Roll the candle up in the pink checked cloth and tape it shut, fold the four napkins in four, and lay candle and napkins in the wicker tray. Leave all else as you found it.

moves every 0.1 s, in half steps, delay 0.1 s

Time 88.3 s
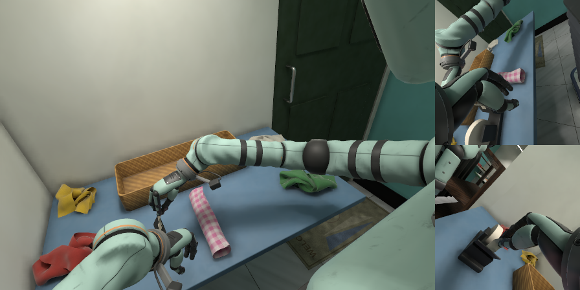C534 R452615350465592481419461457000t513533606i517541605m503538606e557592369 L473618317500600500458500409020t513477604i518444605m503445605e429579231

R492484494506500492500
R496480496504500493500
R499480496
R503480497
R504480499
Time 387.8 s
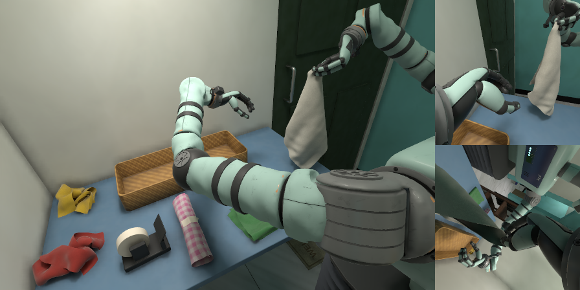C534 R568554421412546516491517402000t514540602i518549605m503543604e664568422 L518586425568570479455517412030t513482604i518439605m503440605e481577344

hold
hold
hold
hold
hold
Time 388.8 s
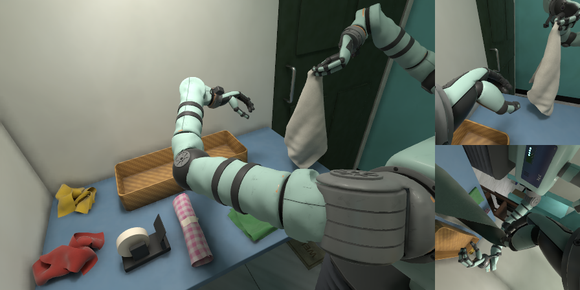C534 R568554421412546516491517402000t514540602i518549605m503543604e664568422 L518586425568570479455517412030t513482604i518439605m503440605e481577344

hold
hold
hold
hold
hold
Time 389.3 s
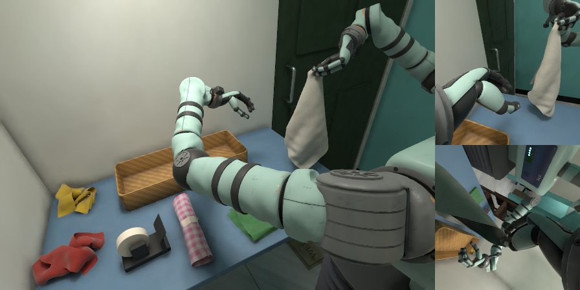C534 R568554421412546516491517402000t514540602i518549605m503543604e664568422 L518586425568570479455517412030t513482604i518439605m503440605e481577344

hold
hold
hold
hold
hold
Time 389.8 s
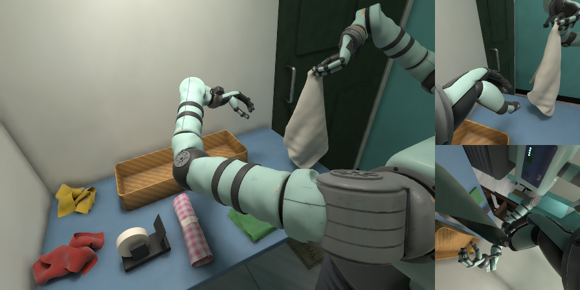C534 R568554421412546516491517402000t514540602i518549605m503543604e664568422 L518586425568570479455517412030t513482604i518439605m503440605e481577344

hold
hold
hold
hold
hold
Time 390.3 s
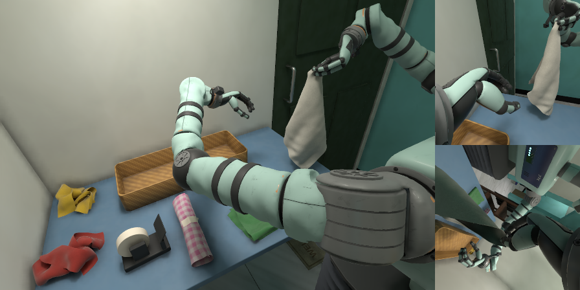C534 R568554421412546516491517402000t514540602i518549605m503543604e664568422 L518586425568570479455517412030t513482604i518439605m503440605e481577344

hold
hold
hold
hold
hold
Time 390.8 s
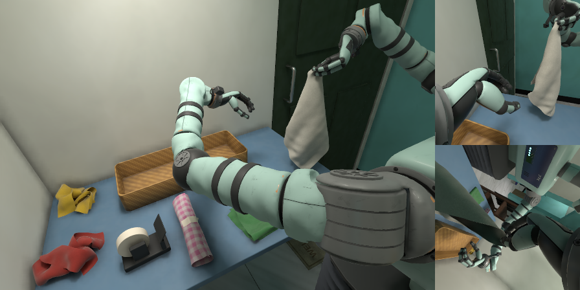C534 R568554421412546516491517402000t514540602i518549605m503543604e664568422 L518586425568570479455517412030t513482604i518439605m503440605e481577344

hold
hold
hold
hold
hold
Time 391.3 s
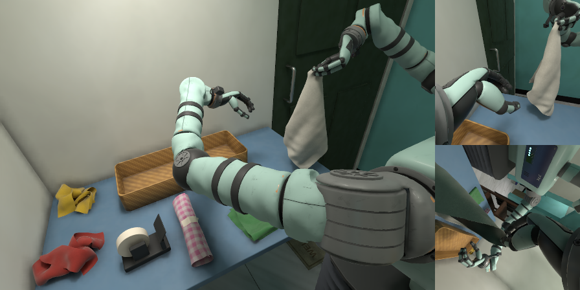C534 R568554421412546516491517402000t514540602i518549605m503543604e664568422 L518586425568570479455517412030t513482604i518439605m503440605e481577344

hold
hold
hold
hold
hold
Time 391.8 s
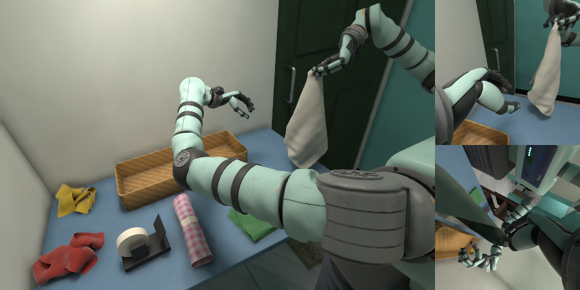C534 R568554421412546516491517402000t514540602i518549605m503543604e664568422 L518586425568570479455517412030t513482604i518439605m503440605e481577344

hold
hold
hold
hold
hold
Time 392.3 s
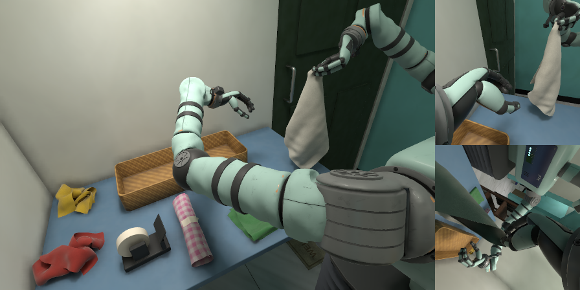C534 R568554421412546516491517402000t514540602i518549605m503543604e664568422 L518586425568570479455517412030t513482604i518439605m503440605e481577344

hold
hold
hold
hold
hold
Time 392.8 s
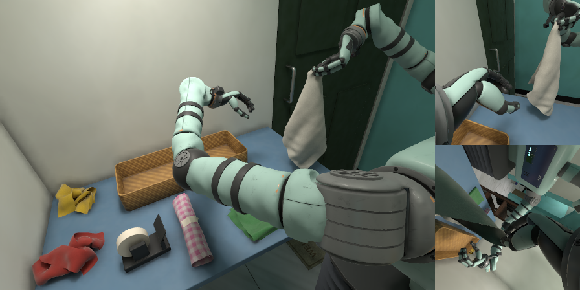C534 R568554421412546516491517402000t514540602i518549605m503543604e664568422 L518586425568570479455517412030t513482604i518439605m503440605e481577344

hold
hold
hold
hold
hold
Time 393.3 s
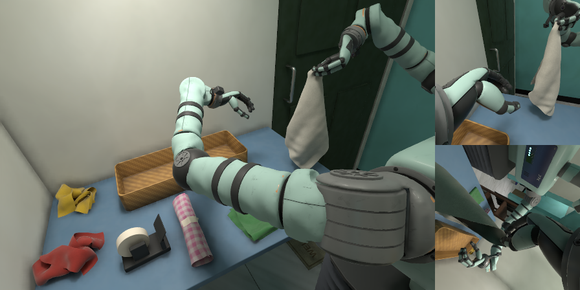C534 R568554421412546516491517402000t514540602i518549605m503543604e664568422 L518586425568570479455517412030t513482604i518439605m503440605e481577344

hold
hold
hold
hold
hold
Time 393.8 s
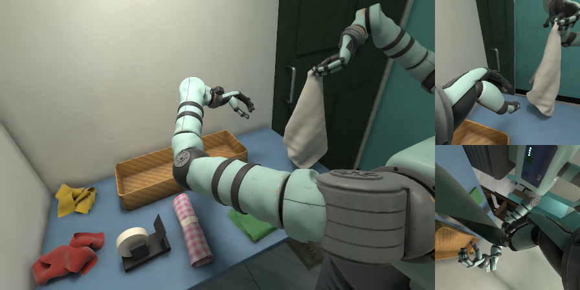C534 R568554421412546516491517402000t514540602i518549605m503543604e664568422 L518586425568570479455517412030t513482604i518439605m503440605e481577344

hold
hold
hold
hold
hold
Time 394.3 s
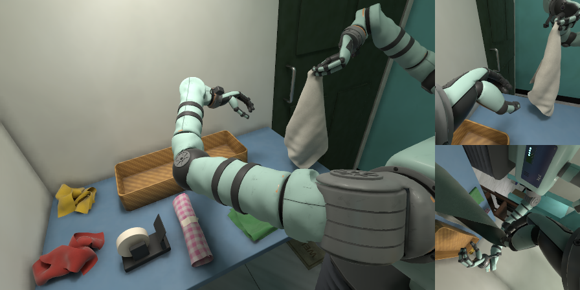C534 R568554421412546516491517402000t514540602i518549605m503543604e664568422 L518586425568570479455517412030t513482604i518439605m503440605e481577344

hold
hold
hold
hold
hold
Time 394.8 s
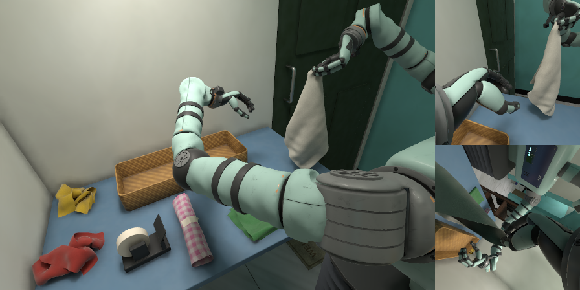C534 R568554421412546516491517402000t514540602i518549605m503543604e664568422 L518586425568570479455517412030t513482604i518439605m503440605e481577344

hold
hold
hold
hold
hold
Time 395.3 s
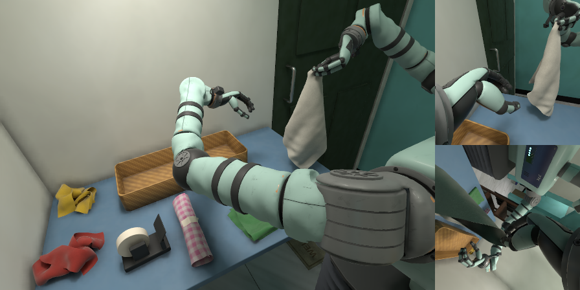C534 R568554421412546516491517402000t514540602i518549605m503543604e664568422 L518586425568570479455517412030t513482604i518439605m503440605e481577344

hold
hold
hold
hold
hold
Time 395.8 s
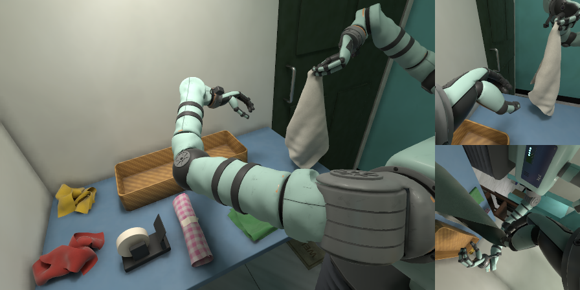C534 R568554421412546516491517402000t514540602i518549605m503543604e664568422 L518586425568570479455517412030t513482604i518439605m503440605e481577344

hold
hold
hold
hold
hold
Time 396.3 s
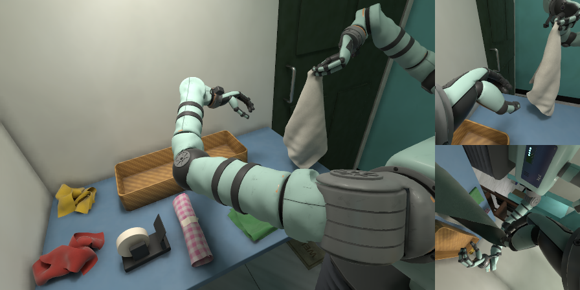C534 R568554421412546516491517402000t514540602i518549605m503543604e664568422 L518586425568570479455517412030t513482604i518439605m503440605e481577344

hold
hold
hold
hold
hold
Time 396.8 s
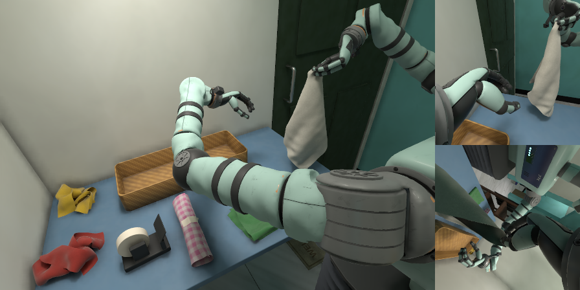C534 R568554421412546516491517402000t514540602i518549605m503543604e664568422 L518586425568570479455517412030t513482604i518439605m503440605e481577344

hold
hold
hold
hold
hold
hold
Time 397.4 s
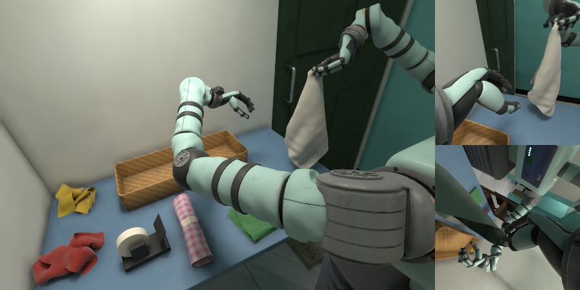C534 R568554421412546516491517402000t514540602i518549605m503543604e664568422 L518586425568570479455517412030t513482604i518439605m503440605e481577344

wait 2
L508498503500502500500t500499500i500501500
L518498507t500497500
L527500513500504500500t501492499i500504500m500502500
L532502516499504501500t500499500i500500501m500501500
L538504516499504501500t500502500
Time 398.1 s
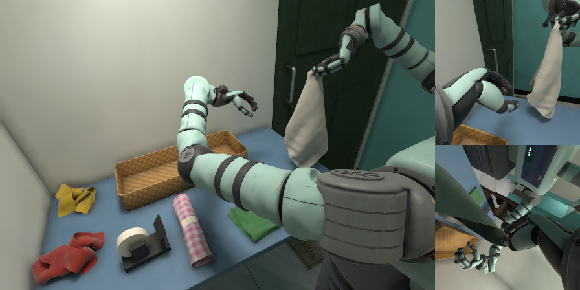C534 R568554421413546516491517402000t514540602i518549605m503543604e664568422 L522586428568570477453517413024t513478604i517441605m503441605e483577347

L539506518499504501500i500499500
L539504518499506501500
L538506516
L539506518500504500500
L539506515500506500500
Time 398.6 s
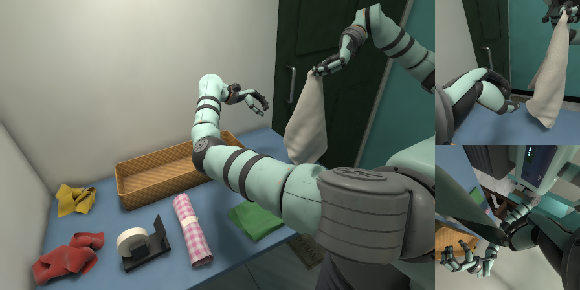C534 R568554421412546516491517402000t514540602i518549605m503543604e664568422 L533589433566570473449515415028t513481604i518441605m503441605e490577354

L539506515499504501500
L539506515499504501500
L539508512499504501500
L542508512499504501500
L544508511499504501500
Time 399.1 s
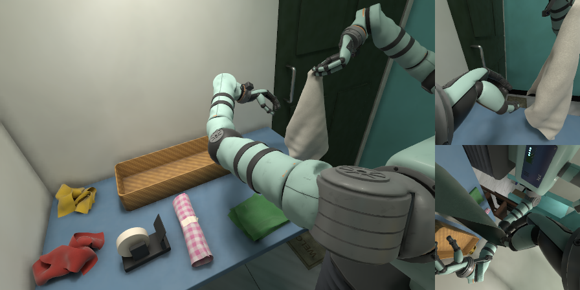C534 R568554421412546516491517402000t514540602i518549605m503543604e664568422 L544591438564570468444513418028t513481604i518441605m503441605e499576361

L545508506499506501500
L545510504500506503500
L542512501500504503500
L537512498499502501500
L533514493
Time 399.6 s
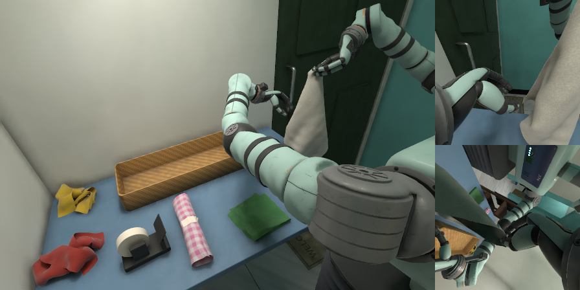C534 R568554421412546516491517402000t514540602i518549605m503543604e664568422 L556595441561570464440511421028t513481604i518441605m503441605e508576366

L528518489
L524520485
L519518485
L512514486
L506506492
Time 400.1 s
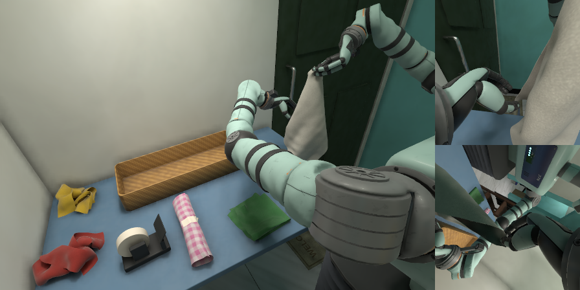C534 R568554421412546516491517402000t514540602i518549605m503543604e664568422 L563601438561570463440510420028t513481604i518441605m503441605e509581365

hold
L500496494
hold
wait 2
L500496497
L501498496
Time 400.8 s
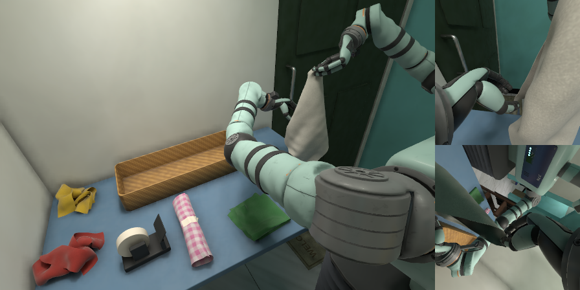C534 R568554421412546516491517402000t514540602i518549605m503543604e664568422 L563602438561570463440510420028t513481604i518441605m503441605e508582365

L503500494
L507500493e503496503
L511502492
L511506492
L513506490
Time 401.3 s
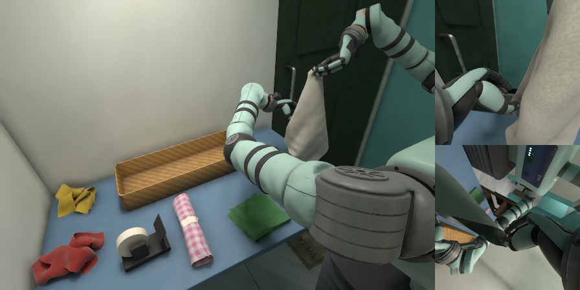C534 R568554421412546516491517402000t514540602i518549605m503543604e664568421 L565603437561570463440510420028t513481604i518441605m503441605e508582364

L513504490
L513506490
L510504490
L509502492
hold
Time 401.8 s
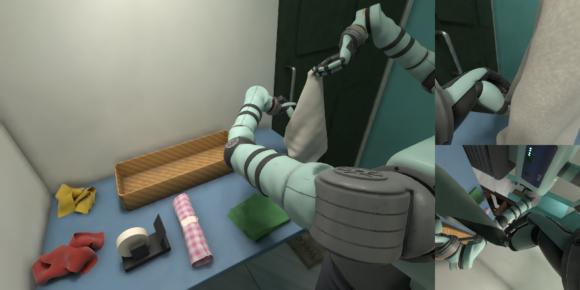C534 R568554421412546516491517402000t514540602i518549605m503543604e664568421 L569605435561570463440510420028t513481604i518441605m503441605e508585364

L501498496
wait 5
L499496496
hold
hold
Lt500497500i500502500m500502500
Lt500495500i500505500m500504500
Lm500504500
Lt500496500i500505500m500504500
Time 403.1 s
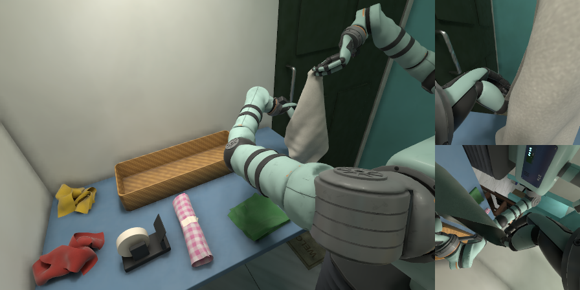C534 R568554421412546516491517402000t514540602i518549605m503543604e664568421 L569605435561570463440510420024t513479604i517442605m503442605e508585363

Lt500496500i500505500m500504500
Li500505500m500504500
Lt500496500i500505500m500505500
Lt500496500i500505500m500505500
Lt500496500i500505500m500505500
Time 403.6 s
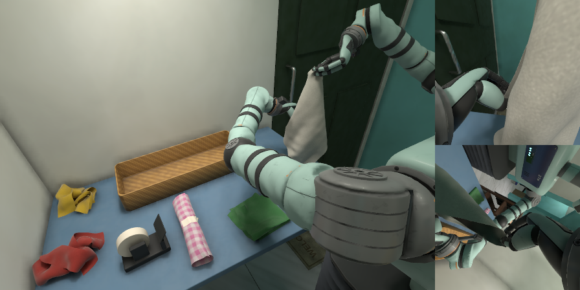C534 R568554421412546516491517402000t514540602i518549605m503543604e664568421 L569605435561570463440510420012t513473604i517450605m504449605e508585363

Lt500496500i500505500m500505500
Lt500496500i500506500m500505500
Lt500496500m500505500
Lt500496500i500506499m500505500
Lt500495500i500506498m500505500
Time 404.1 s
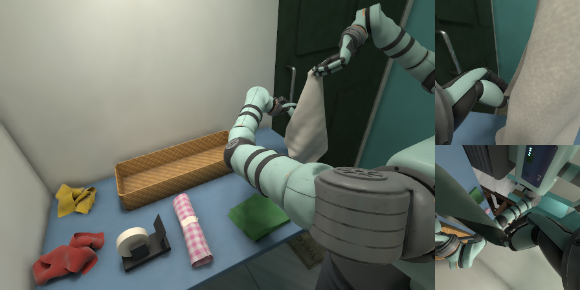C534 R568554421412546516491517402000t514540602i518549605m503543604e664568421 L569605435561570463440510420000t513468605i518456606m503456605e508585363

Lt500494500m500505500
Lt500493499
Lt501489496i499507497m500504498
Lt502481493i498512495m501507496
Lt502475489i497517492m501508495
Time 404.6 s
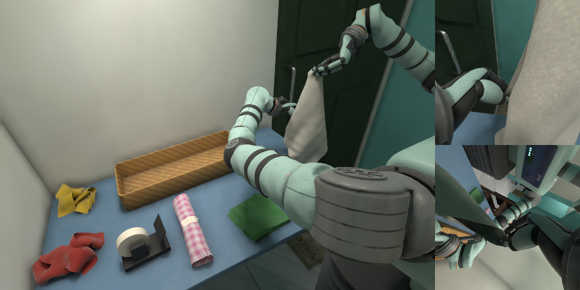C534 R568554421412546516491517402000t514540602i518549605m503543604e664568421 L569605435561570463440510420000t513467606i518458606m503460606e508585363

hold
L499496496
hold
hold
hold
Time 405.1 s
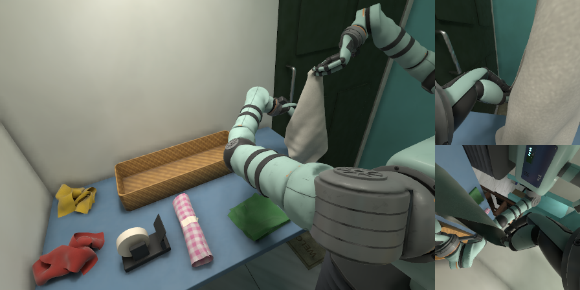C534 R568554421412546516491517402000t514540602i518549605m503543604e664568421 L569605435561570463440510420000t513465605i519459605m504461606e507585363

hold
hold
hold
hold
hold
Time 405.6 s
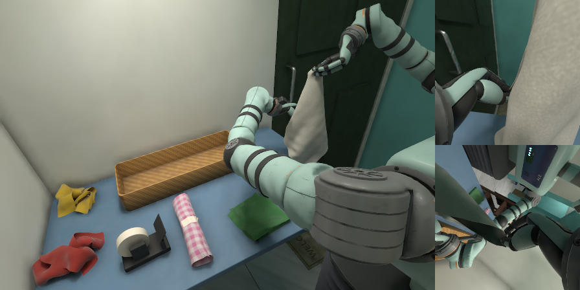C534 R568554421412546516491517402000t514540602i518549605m503543604e664568421 L569606435561570463440510420000t513465605i519459605m504461606e507585363

hold
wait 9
Lt502478490i497515493
Lt501487494i498508496m499501498
Lt500504499i499492501m499489500
Lt499516500i500483501m499478502
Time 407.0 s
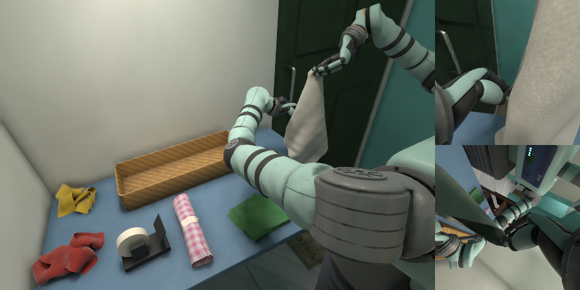C534 R568554421412546516491517402000t514540602i518549605m503543604e664568421 L569606435561570463440510420000t513465605i518458605m503460605e507585363

Lt500518500i500481500m500480501
Lm501487499
Lt500507500i500494499
hold
hold
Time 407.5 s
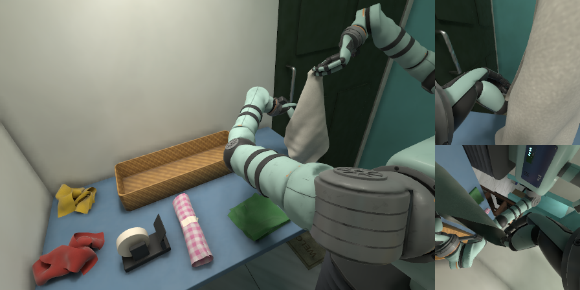C534 R568554421412546516491517402000t514540602i518549605m503543604e664568421 L569606435561570463440510420030t513482605i518439605m504439605e507585363

hold
hold
hold
hold
hold
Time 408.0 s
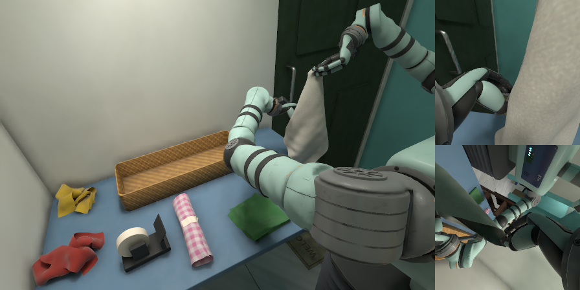C534 R568554421412546516491517402000t514540602i518549605m503543604e664568421 L569606435561570463440510420031t513483605i518439605m504439605e507585363

hold
hold
L494490500
L487482504
L480474508
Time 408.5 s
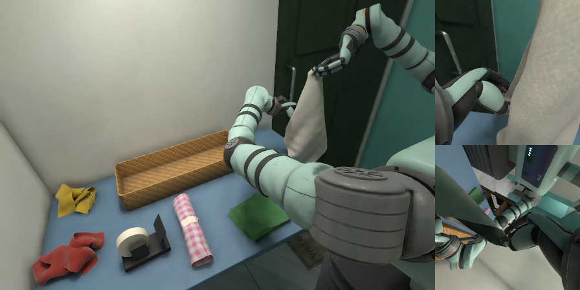C534 R568554421412546516491517402000t514540602i518549605m503543604e664568421 L568604436561570463440510420031t513483605i518439605m504439605e508585364

L474470511
L474464514
L473462515
L472466511
L472470502
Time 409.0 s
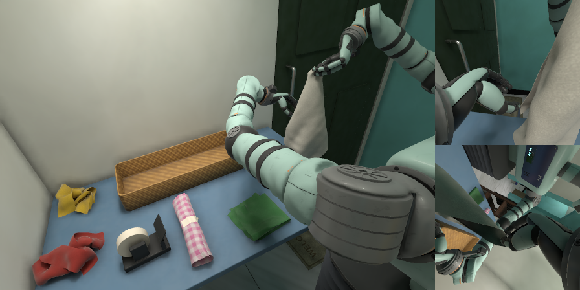C534 R568554421412546516491517402000t514540602i518549605m503543604e664568421 L561596440561570463440510420031t513483605i518439605m504439605e509578366

L470474495501498501500
L468478490503498503500
L463480485504496504500
L461480482504494507500
L458482480506494509500
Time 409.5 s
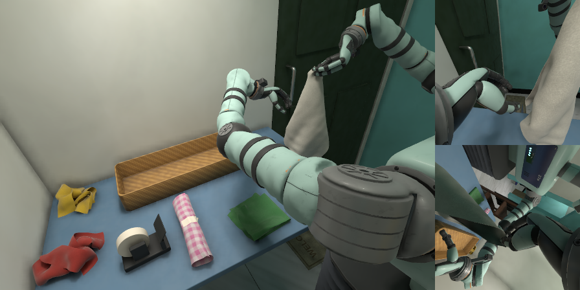C534 R568554421412546516491517402000t514540602i518549605m503543604e664568421 L552591439560573467442510419031t513483605i518439605m504439605e504575365

L457486478506494509500
L455488477507492510500
L454490475507492510500e457492470
L462492478506494509500
L473494484504494507500
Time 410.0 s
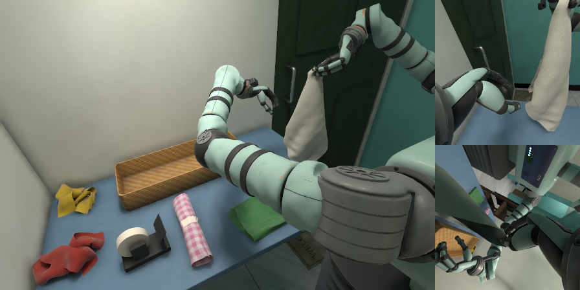C534 R568554421412546516491517402000t514540602i518549605m503543604e664568421 L540588434555580475447510416031t513483605i518439605m504439605e491574356

L485496490
hold
hold
hold
hold
hold
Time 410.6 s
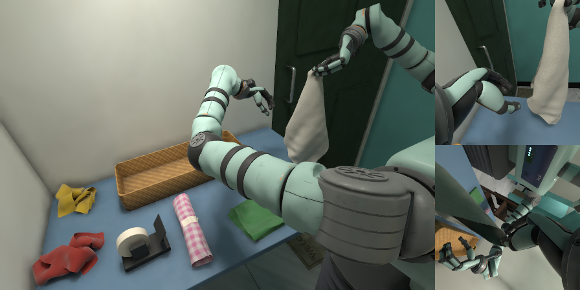C534 R568554421412546516491517402000t514540602i518549605m503543604e664568422 L537588432553581478449510415031t513483605i518439605m504439605e488573353

hold
hold
R501498499501506499500 L494496491501500501500
R501498499500512500500 L487494487504498504500
R503496500500518500500 L479494481504498507500
R504496501500524500500 L474494476506498509500
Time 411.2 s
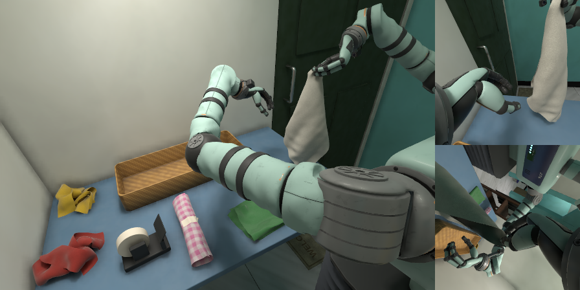C534 R568554422413546520487517402000t514540602i518549605m503543604e665568421 L535588431552583479449511415031t513483605i518439605m504439605e486573352

R504496501500526500500 L474494473507496510500
R504496501500526500500 L474494473505496511500
R503498503501528499500 L474494473504498510500
R501498504501528499500 L476494473505498511500
R501496504500528500500 L479494473505496511500
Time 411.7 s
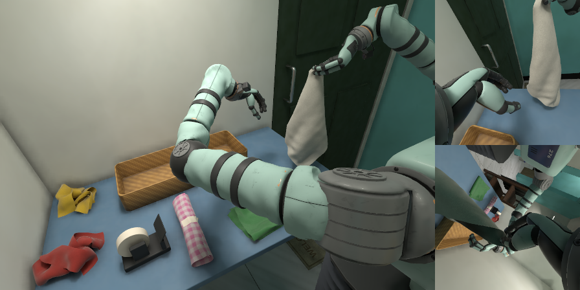C534 R569554424421546541463518409000t514540602i518550605m503543604e671565420 L528587425545588485451510414031t513483605i518439605m504439605e479572344

R501496504501528501500 L481494474507496510500
R500496506501528501500 L483494474507498510500
R500496506500528500500 L486496474505498511500
R500496506501528499500 L490496476505496511500
R497496506501528499500 L495496477505496511500
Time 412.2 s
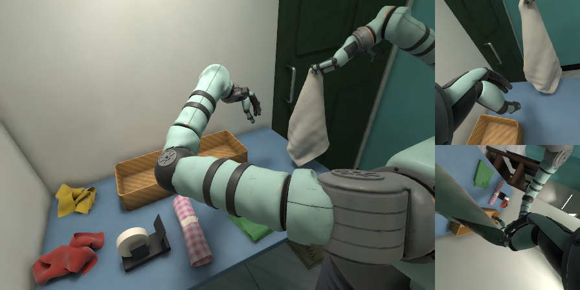C534 R569554427435546561440518422000t514540602i518550605m503543604e674560418 L522587418535593492453511413031t513483605i518439605m504439605e474571336

R497498506500528500500 L498496477505498511500
R497498506500528500500 L500496477505498511500
R496498507501528499500 L505496479505496511500
R496496507501528499500 L509496480505496511500
R494496508500528500500 L510496479507496513500
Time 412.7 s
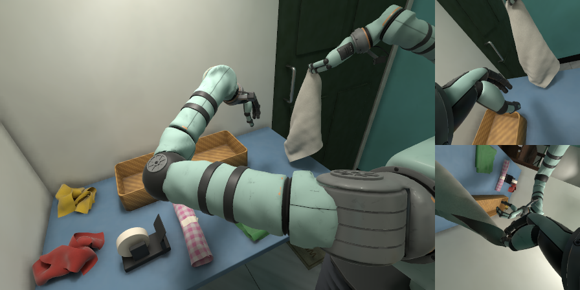C534 R569554430455546576421519442000t514540602i518550605m503543604e672554419 L521587413524597499455511411031t513483605i518439605m504439605e470569330

R494496511500528500500 L515496478507496513500
R494496511500528500500 L516498476504496513500
R493498513500528500500t500506498i500494498 L519498473504498513500
R491498514501528499500t500505498i500495498 L522498471505498514500
R491496514501528499500t500506498 L522498471505496514500
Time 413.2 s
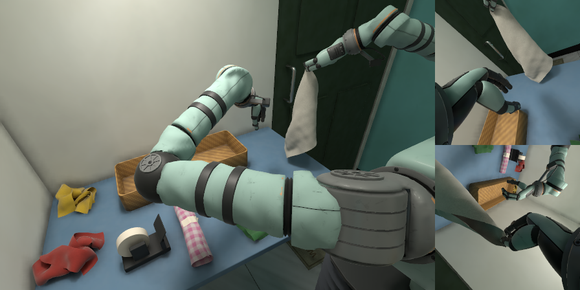C534 R568554434477546586408519465000t514540602i518550605m503543604e665550421 L525587407512599505457510410031t513483605i518439605m504439605e469566326

R491496517500528500500t500508496i499493497m500497499 L525496471507496513500
R491496517499528499500t500510495i499491496 L525498471507498513500
R491496517499528499500t500508497i499493498 L524500474504498513500
R490496515500528500500t500510496i499491497 L526498475504496513500
R490498515500528500500t501512494i499490496m501497498 L526498478504496513500
